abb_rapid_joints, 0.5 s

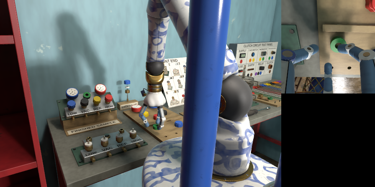R joints -27 28 -26 124 23 32 91, 431 25 34, 0 -1 -100, -30 -96 1, 46, tips 0 -31 146, 26 15 147, -27 16 147. Torso joints 514. Base. Camera -306 328 407, 91 -30 -29, -31 -95 -1
MoveAbsJ [-26.7,28.3,-26.2,124.3,22.6,32.0,91.0], vmax, fine, tool0;
g_MoveTo 45.5;
Set_thumb [0.0,-30.6,146.3];
Set_index [26.4,15.3,146.5];
Set_middle [-27.0,15.7,146.6];
Set_torso [513.9];
Set_base [0.0,0.0,0.0];

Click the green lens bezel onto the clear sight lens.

MoveAbsJ [-23.5,29.9,-26.4,120.4,22.4,34.5,88.6], vmax, fine, tool0;
g_MoveTo 45.7;
Set_thumb [0.0,-30.7,146.3];
Set_index [26.6,15.4,146.6];
Set_middle [-27.0,15.8,146.6];
Set_base [0.2,0.0,0.0];
